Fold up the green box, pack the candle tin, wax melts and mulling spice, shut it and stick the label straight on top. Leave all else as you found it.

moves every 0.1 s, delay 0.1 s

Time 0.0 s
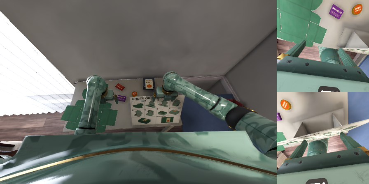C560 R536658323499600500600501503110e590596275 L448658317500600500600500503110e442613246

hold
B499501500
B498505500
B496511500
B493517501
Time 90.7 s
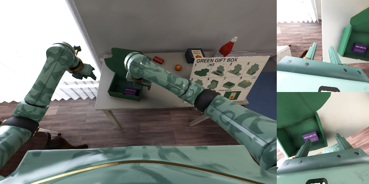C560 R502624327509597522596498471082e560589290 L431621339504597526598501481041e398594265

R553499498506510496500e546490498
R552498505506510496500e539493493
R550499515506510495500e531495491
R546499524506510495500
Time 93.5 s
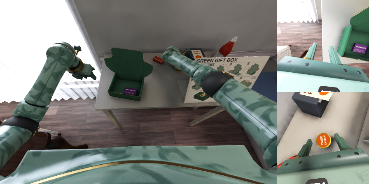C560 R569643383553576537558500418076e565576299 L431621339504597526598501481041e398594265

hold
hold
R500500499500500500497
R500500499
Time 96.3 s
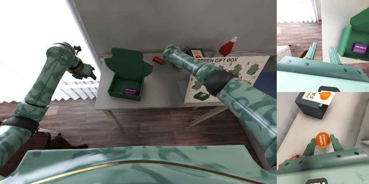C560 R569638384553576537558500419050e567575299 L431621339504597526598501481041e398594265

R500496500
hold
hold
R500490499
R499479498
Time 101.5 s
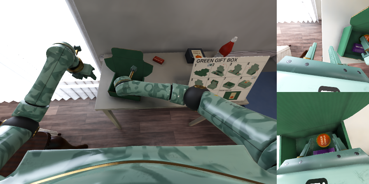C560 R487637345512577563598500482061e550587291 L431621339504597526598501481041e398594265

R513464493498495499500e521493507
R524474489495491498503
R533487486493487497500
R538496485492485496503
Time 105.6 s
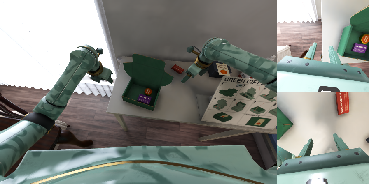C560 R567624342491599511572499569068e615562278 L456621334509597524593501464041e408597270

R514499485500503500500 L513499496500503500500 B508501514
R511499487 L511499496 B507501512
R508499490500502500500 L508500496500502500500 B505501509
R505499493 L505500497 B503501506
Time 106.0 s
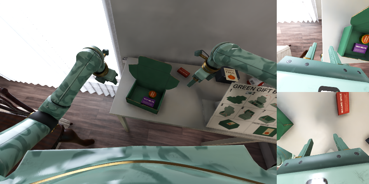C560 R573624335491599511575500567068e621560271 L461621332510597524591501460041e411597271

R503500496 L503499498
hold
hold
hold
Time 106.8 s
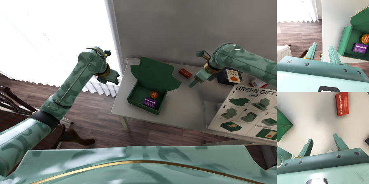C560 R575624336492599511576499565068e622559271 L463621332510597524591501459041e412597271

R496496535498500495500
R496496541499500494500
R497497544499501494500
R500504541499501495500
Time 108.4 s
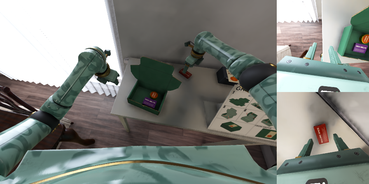C560 R578637370504600506575493566068e589566297 L463621332510597524591501459041e412597271

R500518498500499500500
R500517499
R500513500
R500507499
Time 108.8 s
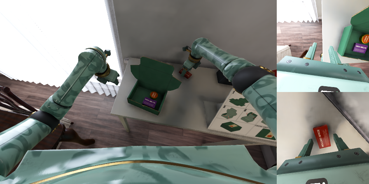C560 R578644370504600506575493566068e586569298 L463621332510597524591501459041e412597271

hold
hold
R500499500500500500497
hold
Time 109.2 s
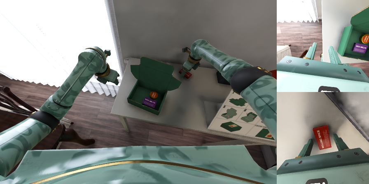C560 R578645370504600506575493566067e585569298 L463621332510597524591501459041e412597271

R500499500500500500497
hold
R500500499500500500497
hold
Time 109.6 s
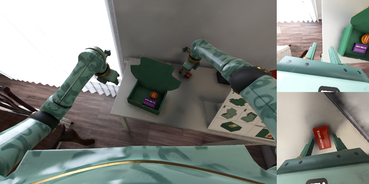C560 R578645370504600506575493566059e585569298 L463621332510597524591501459041e412597271

R500499499500500500497
R500499500
R500499500500500500497
hold
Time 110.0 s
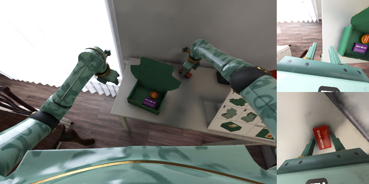C560 R578646370504600506575493566053e585569298 L463621332510597524591501459041e412597271

R500499499501500500497
hold
R500500500500500500497
hold
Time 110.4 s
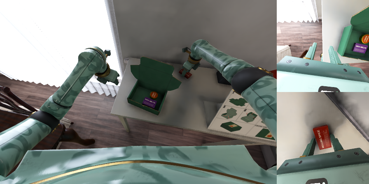C560 R578645370504600506575493566047e586569297 L463621332510597524591501459041e412597271

R499499500500500500497
hold
R501500499500500500497
hold
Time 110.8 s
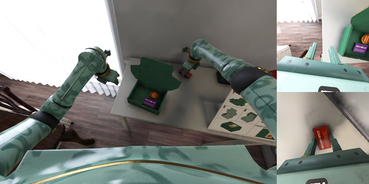C560 R578645370504600506575493566044e585569298 L463621332510597524591501459041e412597271

R500498500
R500492500
R500485500
R499483499
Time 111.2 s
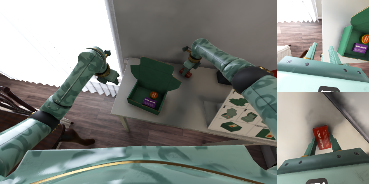C560 R578643370504600506575493566043e586569297 L463621332510597524591501459041e412597271

R500484499
R500489500
hold
hold
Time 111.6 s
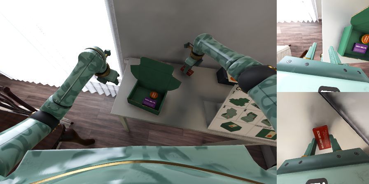C560 R578638370504600506575493566043e589567297 L463621332510597524591501459041e412597271

hold
R499490498
R498479496
R497467494e518485496
R496458490500501500500
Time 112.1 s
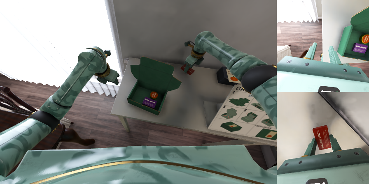C560 R578634369504600506575493566043e592565296 L463621332510597524591501459041e412597271

R494461478500504500500
R492470464499507501500
R491485454499510501500
R490499450499512501500
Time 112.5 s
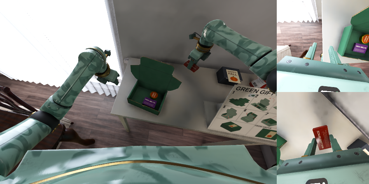C560 R575618360504600507578492562043e604559291 L463621332510597524591501459041e412597271

R490506448499513501500
R490507447499513502500
R490506446499513502500
R489507447499513501500
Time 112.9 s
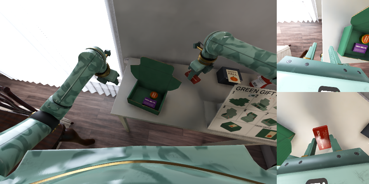C560 R571619338504600506589493546043e616558279 L463621332510597524591501459041e412597271

R489507447499513501500
R487507448499513501500
R480507452499515501500
R471507460499516502500
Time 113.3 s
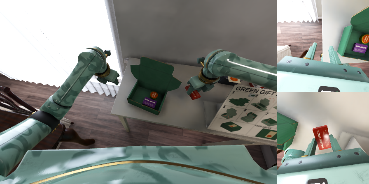C560 R567621315504600505596495528043e623557270 L463621332510597524591501459041e412597271

R461506475499517502500
R454503492499517502500
R450501508499515501500
R451501518499513501500
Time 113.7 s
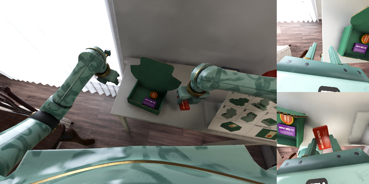C560 R551624304503600504600497503043e617562276 L463621332510597524591501459041e412597271

R452500522500512502500
R453499523500512502500
R453499523500512501500
R453499524500512501500
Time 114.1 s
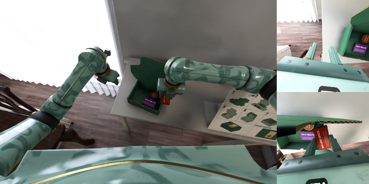C560 R529624312502600502599498483043e598566292 L463621332510597524591501459041e412597271

R452499524501512501500
R454502523501512501500
R463513521501510502500
R473525518501507502500
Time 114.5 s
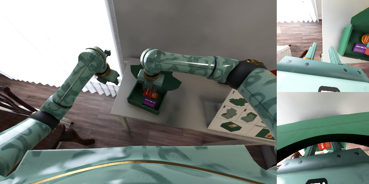C560 R508625323502600501594498466043e577566302 L463621332510597524591501459041e412597271

R487530512500504501500
R498530506
R502525502
R502520500
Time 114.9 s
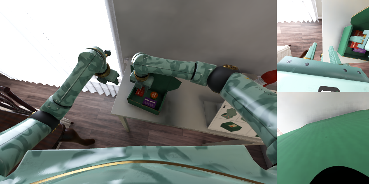C560 R501636328501600501591499459043e567572301 L463621332510597524591501459041e412597271

R501517500
R501515500
R501509500501500500500
hold
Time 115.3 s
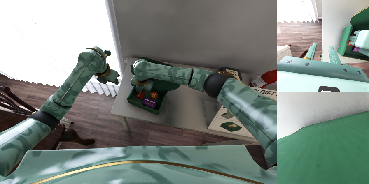C560 R501645328501600501591500459044e566577299 L463621332510597524591501459041e412597271

hold
R500500500
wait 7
R500499500500500500511
hold
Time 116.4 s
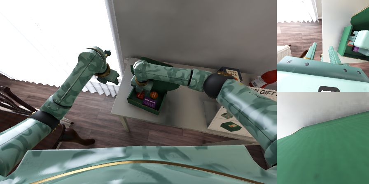C560 R501645328501600502591500459043e566577299 L463621332510597524591501459041e412597271

hold
R500496498
R499490497
R498480496
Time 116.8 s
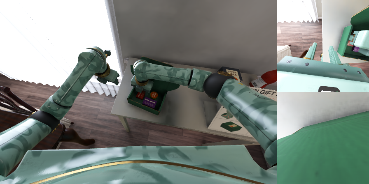C560 R501644328501600502591500459054e566577299 L463621332510597524591501459041e412597271

R497470494
R497465492
R497464492
R497469494
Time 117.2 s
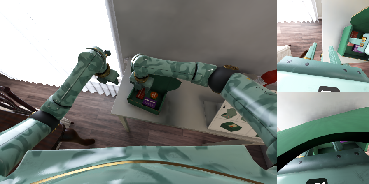C560 R500632326501600502591500459054e568571302 L463621332510597524591501459041e412597271

R498477496
R499487497
hold
hold
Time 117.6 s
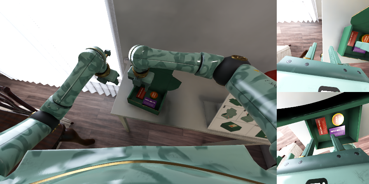C560 R499622324501600502591500459054e569564304 L463621332510597524591501459041e412597271

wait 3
L500499500
hold
hold
L500499499
B497500495
B488501481
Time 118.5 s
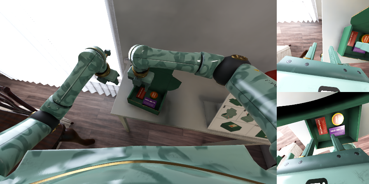C560 R499622324501600502591500459054e569564304 L463621332510597524591501459041e412597271

B476502464
B466503449
B461504441
R500499499 B460504438
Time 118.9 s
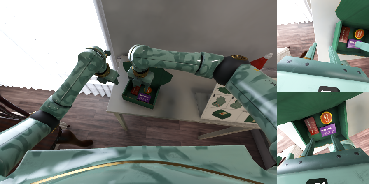C560 R499622324501600501591499459054e569564304 L463621332510597524591501459041e412597271

B462504442
B468503451
B477502465
B489501483
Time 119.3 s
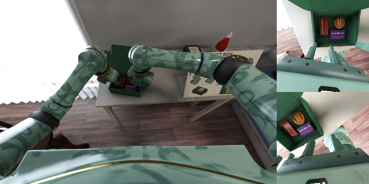C560 R499622324501600502591500459054e569564305 L463620332510597524591501459041e412597272

R499501502500500500500
hold
hold
hold
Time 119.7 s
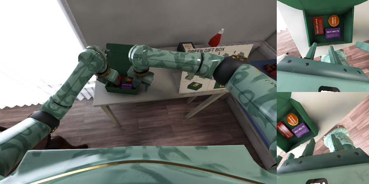C561 R499622324501600502591500459054e569564304 L463621332510597524591501459041e412597271

hold
hold
hold
R500499499
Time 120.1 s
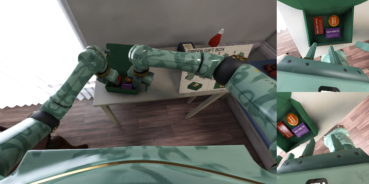C560 R499622324501600502591500459054e569564304 L463621332510597524591501459041e412597271

hold
hold
R502498502502497500500 L495498503501502499500
R505496504504493500503 L488495507503506498507
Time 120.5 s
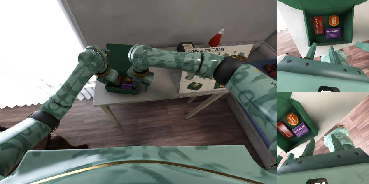C560 R499622324501600502591500460054e569564304 L463620332510597524591501458041e412597271

R507494507506489501500 L481492511505510497500
R508493508508486501500 L475490515507513495505
R509493508508485501500 L471489517508514495500
R509493509508485501500 L470489517508514495505
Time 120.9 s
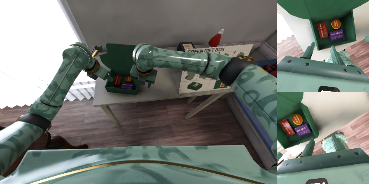C560 R502619327498599512597505477057e573564303 L453617338520593529583500444053e405596269

R510492510509485501500 L471488517507515495500e486496493
R509492509509485501503 L471488517507515495504
R509493509509485501500 L473489517508515495500
R509493509509485501500 L475489519508515495503
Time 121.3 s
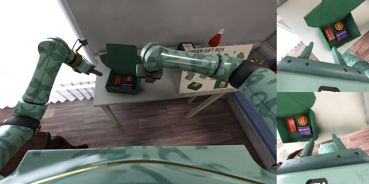C560 R506616331492597524600508501060e580565301 L440612346535588533568501427062e398594266

R509492508508486500500 L483490523508514495500
R509492508508486500500 L492492529508514495500
R508492509509485501500 L501495534507513495500
R508492509509485501504 L510497536506512496500e524490530
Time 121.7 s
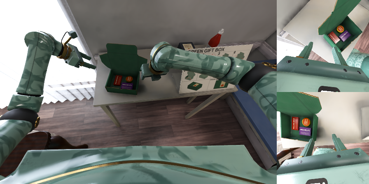C560 R510613336484593534597507525060e588566298 L434609358550580534551505414065e398590270

R508493510508485501500 L514498530505509497500
R507493512508485501500 L512498522504506498500
R505493513509485501500 L507499513503504499500
R503493515509485501500
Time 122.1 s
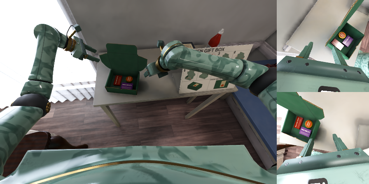C560 R513610341474587541588504547064e595566294 L438608370558575532539509408065e406585281

R502495519509485501500
R501496523508485501500
R498497526508485501500
R496497529509485501500
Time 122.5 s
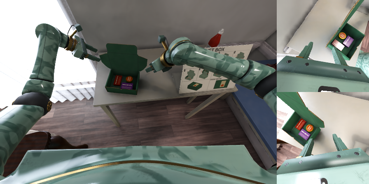C560 R514608350462581545575498567064e599566292 L439608370558575532539509408065e407585283

R495498527508486501500
R496498522506489501500
R498499514504494501500
R499499505
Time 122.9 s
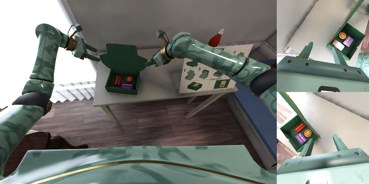C560 R512607361453576545561492579064e597566293 L439608370558575532539509408065e407585282

R499499500501499500500
hold
R500500499
hold
hold
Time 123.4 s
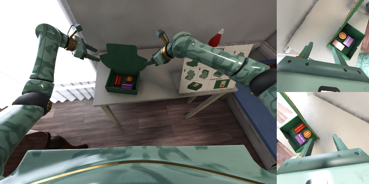C560 R511607362452575545560491579064e596566293 L439608370558575532539509408065e407585282

R495506500500500500497 L505506500500500500497
R488513501500500500493 L510513499
R483519502 L515519498500499500495
R481521502500500500477 L517522497500499500472
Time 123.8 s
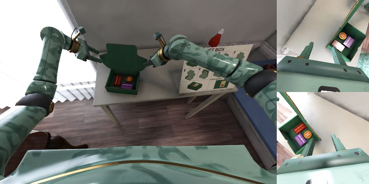C560 R508611362452575545560491579057e594568294 L442612370558575532539509408057e409586282

R484518496 L514518492
R488511489500500500476 L509511487500500500476
R492504485 L504504485
R493502485500500500495 L503503485500500501495
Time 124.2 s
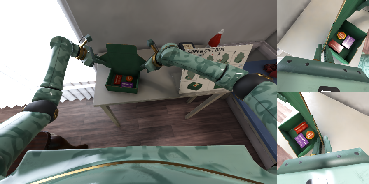C560 R502618360452575545560491580010e588573294 L447619366558575532540509409010e411591278

R496500491500500500490 L502501491500500501495
hold
L500500499500500500500
R500500499
hold
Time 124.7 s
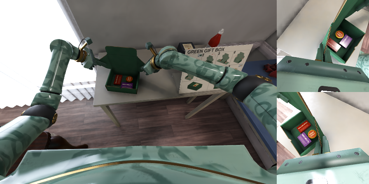C560 R500618357452575545560491580002e589574293 L447619363557575533540509409002e410594275

hold
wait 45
R499500498500505501500 L501500498500495500500
R498501496500510501500 L502501496500489499500
R496501495500514501500 L502501494500485498500
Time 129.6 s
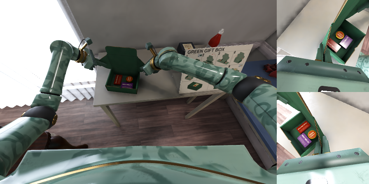C560 R500618356454575548564491576002e589575293 L448619362556575536545509411002e410594274

R496501495500517502500 L502501494499483498500e506515482
R495501495500518502500 L503501495500482498500
R495502496500518502500 L504501495500482498500
R495502497500518502500 L504501496500482498500
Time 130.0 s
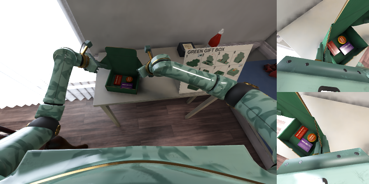C560 R499618354466572560582492557002e585581291 L449619360547573550566508426002e412600266

R494502497500517502500 L504502496500482498500
R494502497501517502500 L504502496501482498500
R494502498501517502500 L504502497501482497500
R494502498500517502500 L504502497501483497500
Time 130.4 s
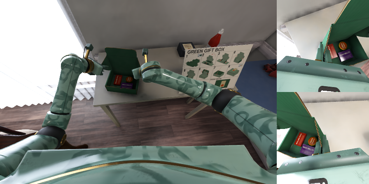C560 R497619353481570569595494532002e576588289 L450620359534571562585506447002e417606259

R494502498501517502500e473510496 L504502497501483497500e526510488
R494502498502517502500e473510495 L505502497502482497500e528510487
R494503497503517502500e472510493 L504503497503482497500e526508486
R493503497504517502500 L504503497505483496500
